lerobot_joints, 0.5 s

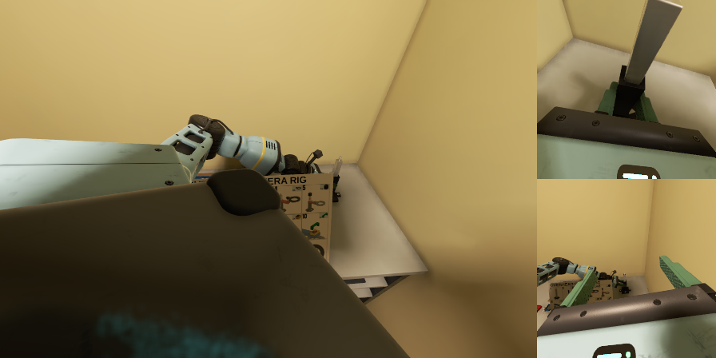R joints 88 33 -22 137 -111 70 22, 378 -63 1372, 52 85 -7, 84 -50 20, 110. L joints 85 63 -100 85 -109 -2 10, 615 373 885, 80 -38 -47, -43 -90 0, 31. Torso joints 474. Base. Head 57 43. Camera 112 70 1399, 39 61 -69, 84 -54 0
{"right_j1.pos": 87.8, "right_j2.pos": 33.3, "right_j3.pos": -22.2, "right_j4.pos": 137.4, "right_j5.pos": -110.5, "right_j6.pos": 69.5, "right_j7.pos": 22.5, "right_grip.pos": 100, "left_j1.pos": 85.3, "left_j2.pos": 63.4, "left_j3.pos": -100.1, "left_j4.pos": 85.1, "left_j5.pos": -108.9, "left_j6.pos": -2.5, "left_j7.pos": 9.9, "left_grip.pos": 29, "t1.pos": 473.5, "forward.pos": 0.0, "left.pos": 0.0, "turn_left.pos": 0.0, "pan.pos": 57.4, "tilt.pos": 43.3}

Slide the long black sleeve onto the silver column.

{"right_j1.pos": 87.7, "right_j2.pos": 33.3, "right_j3.pos": -22.2, "right_j4.pos": 137.4, "right_j5.pos": -110.6, "right_j6.pos": 69.5, "right_j7.pos": 22.5, "right_grip.pos": 100, "left_j1.pos": 86.5, "left_j2.pos": 63.0, "left_j3.pos": -101.7, "left_j4.pos": 84.8, "left_j5.pos": -108.9, "left_j6.pos": -2.0, "left_j7.pos": 10.4, "left_grip.pos": 43, "t1.pos": 473.7, "forward.pos": -0.2, "left.pos": 0.0, "turn_left.pos": 0.0, "pan.pos": 57.3, "tilt.pos": 43.3}
